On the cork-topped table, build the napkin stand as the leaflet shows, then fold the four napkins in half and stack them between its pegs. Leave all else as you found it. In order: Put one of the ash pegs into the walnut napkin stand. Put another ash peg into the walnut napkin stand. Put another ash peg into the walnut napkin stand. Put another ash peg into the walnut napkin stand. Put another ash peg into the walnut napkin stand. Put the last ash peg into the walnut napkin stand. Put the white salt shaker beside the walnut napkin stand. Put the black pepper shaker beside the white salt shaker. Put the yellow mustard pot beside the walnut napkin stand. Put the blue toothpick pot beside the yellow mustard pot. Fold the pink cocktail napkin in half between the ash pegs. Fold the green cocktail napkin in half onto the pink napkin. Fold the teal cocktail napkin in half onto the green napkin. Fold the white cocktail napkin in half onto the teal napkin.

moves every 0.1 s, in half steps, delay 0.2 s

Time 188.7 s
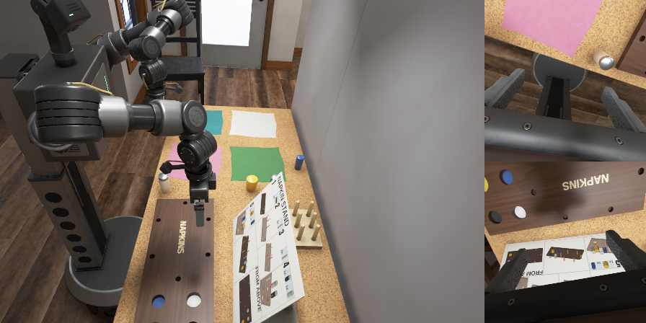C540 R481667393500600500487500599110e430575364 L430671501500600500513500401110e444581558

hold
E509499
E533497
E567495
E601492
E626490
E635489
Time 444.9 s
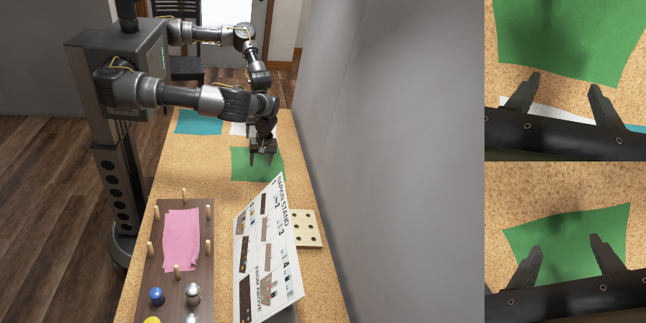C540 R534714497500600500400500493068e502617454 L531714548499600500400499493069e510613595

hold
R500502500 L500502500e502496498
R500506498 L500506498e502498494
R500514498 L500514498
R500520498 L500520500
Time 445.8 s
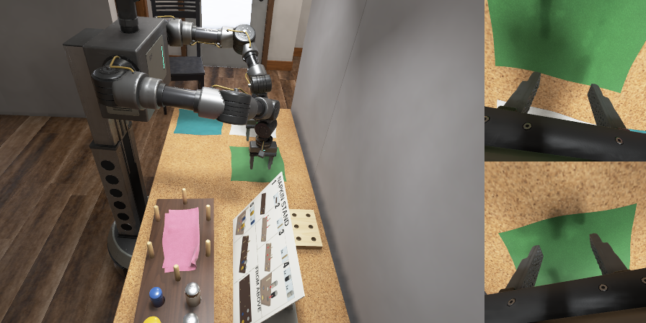C540 R534720497500600500400500493068e502621455 L531720548500600500400500493069e510616594

R500542500 L502542500
R500538498500502498500 L502538500500502498500
R498532498 L500532500
R500526498 L498526500
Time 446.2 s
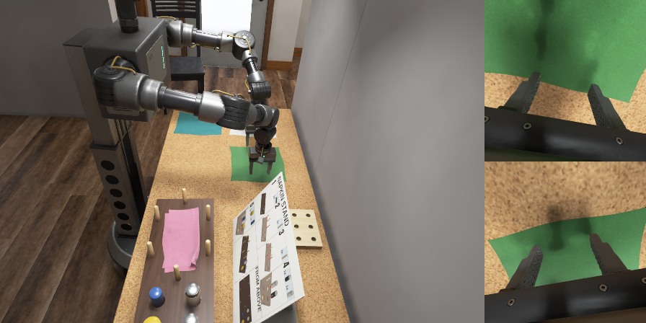C540 R534728497500600500400500493068e501626457 L531728548500600500400500493069e509622592

R500518500 L500518500
R500510500 L500510500
R500504500 L500504500
hold
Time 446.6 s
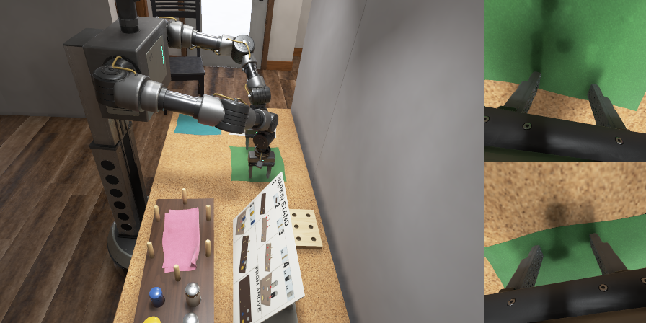C540 R534732497500600500400500494068e501629457 L531732548501600500400501494069e509625592

hold
hold
R500500500 L500502500
R500502500 L500504500
R500506500 L500506500
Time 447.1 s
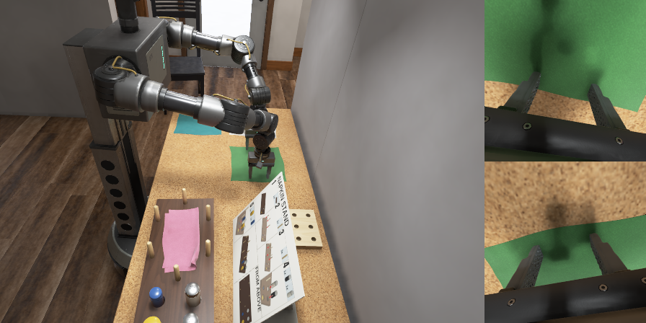C540 R534732496500600500400500494068e501630457 L531732548501600500400501494069e509625591

R500508500 L500506500
R500508500 L500506500
R498508500 L500508500
hold
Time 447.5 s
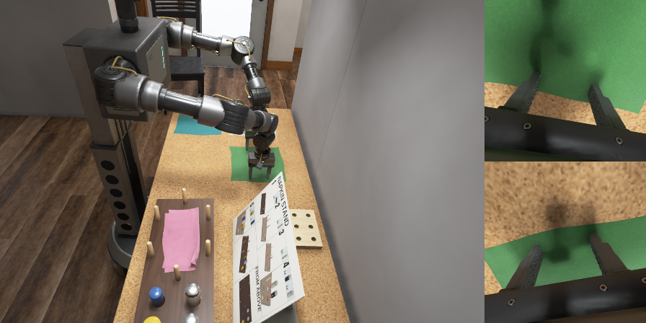C540 R535733496500600500400500494068e501630457 L531733548501600500400501494069e509626591

hold
L500506500
hold
hold
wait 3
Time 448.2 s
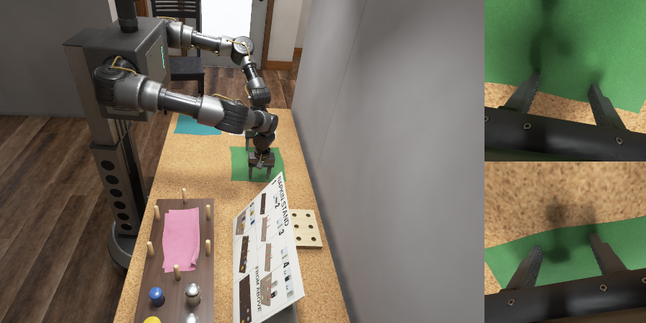C540 R534733496500600500400500494067e501630458 L531733548500600500400500494069e509626591

hold
R500506500500500502500 L500506500500500500500
hold
R498508500
L500508500
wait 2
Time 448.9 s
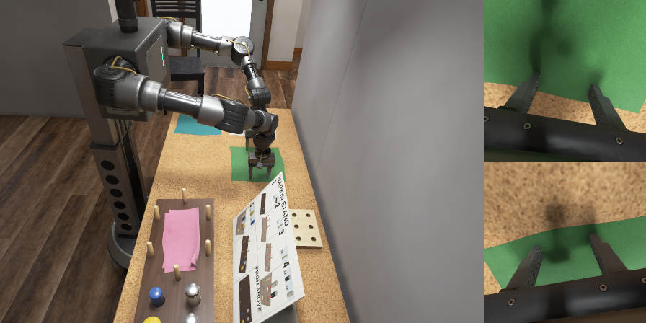C540 R534733496500600500400500494067e501630458 L531733548500600500400500494069e509626591

hold
L500506500498500502500
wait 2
L498508500
R500506500500500500490 L500508500500500502490
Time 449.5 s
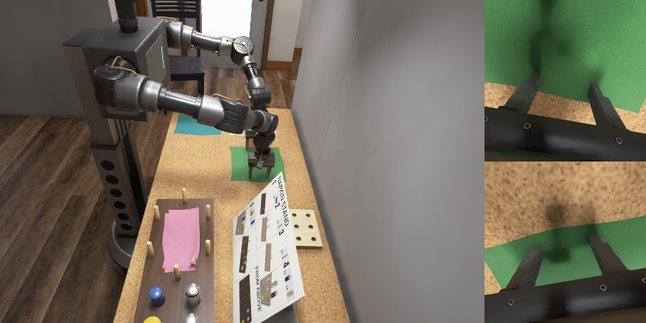C540 R534733496500600500400500494067e501630458 L531733548500600500400500494069e509626591

R500508500500500500490 L500506500500500502490
R500508500500500500495 L500506500500500502490
hold
R500508500500500500492 L498508500500500502492
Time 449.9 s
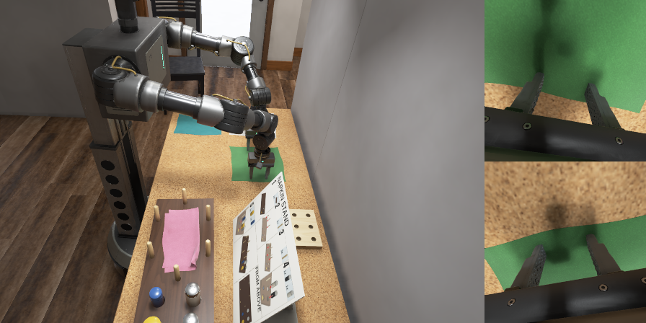C540 R534733496500600500400500494059e501630458 L532733548500600500400500494059e509626591

hold
R500506500
hold
R502508500502500502492 L498506500498500502492
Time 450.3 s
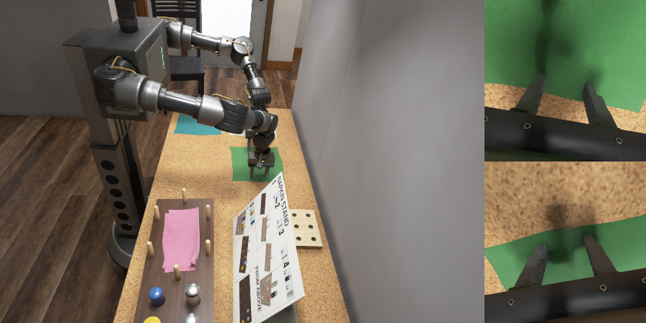C540 R534733497500600499400500494052e501630458 L532733548500600500400500494052e509626591

hold
R500508500500500500500
R500508500500500500503 L498508500
R500506500500500500493 L498508500500500502492
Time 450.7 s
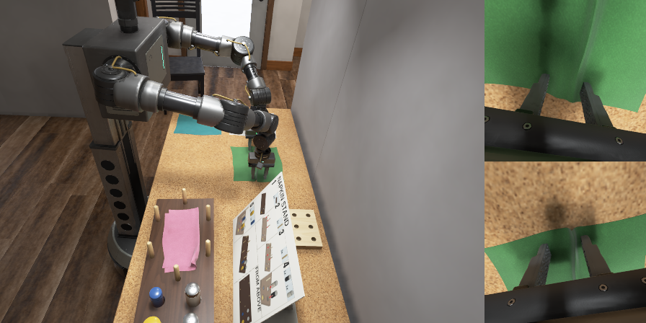C540 R534733497500600500400500494044e501630458 L532733547500600499400500494045e509626591

hold
R500508500
L496506500
hold
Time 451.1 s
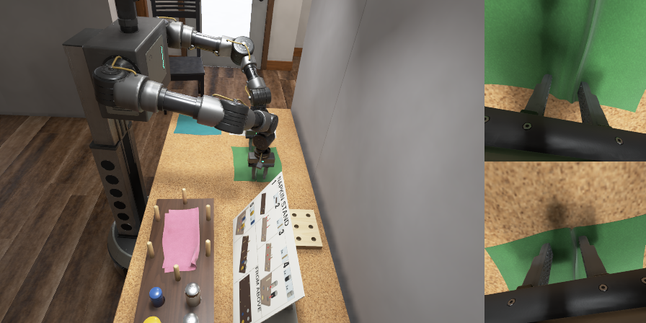C540 R534733497500600500400500494038e501630458 L532733547500600500400500494039e509626591

hold
L498506500500500502503
hold
hold
hold
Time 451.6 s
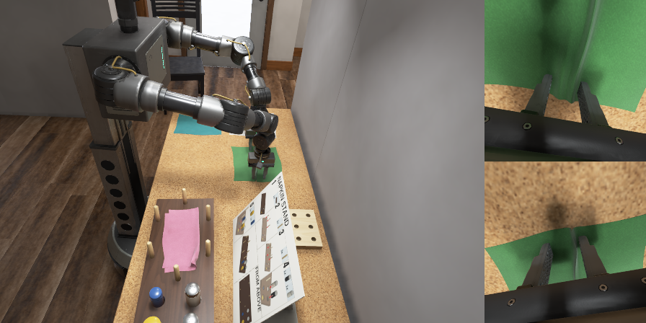C540 R534733497500600500400500494038e501630458 L531733547500600500400500494040e509626591

hold
R500508500500500500492 L500506500500500502490
L500508500500500500490
R500508500500500502490 L500508500500500500490
L498506500500500502490
R500508500500500500495
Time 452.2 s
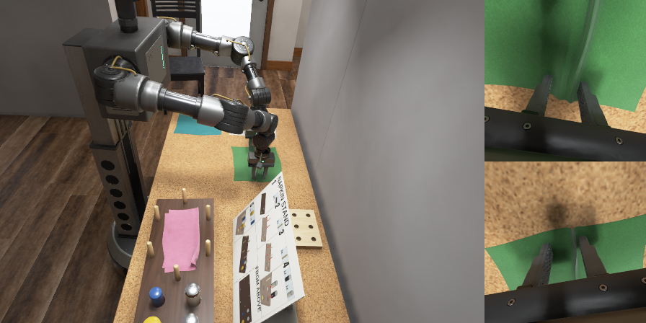C540 R534733497500600500400500494038e501630458 L532733547500600500400500494032e509626591

hold
L498508500
L498508500498500500503
R498508500500500502490 L498508500498500502494
